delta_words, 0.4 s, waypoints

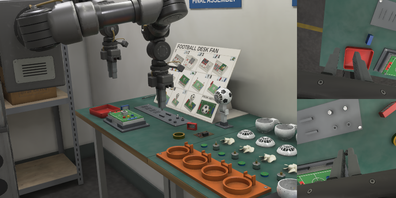R 26 386 1374, 0 100 0, 50 0 -87, 8. L -182 317 1669, 0 100 0, 50 0 -87, 29. Base. Camera 469, -2 25 97, 100 6 0

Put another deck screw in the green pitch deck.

R left 111 up 3 near 22 tipaway 0 close 8 L right 0 cw 1 B500500501
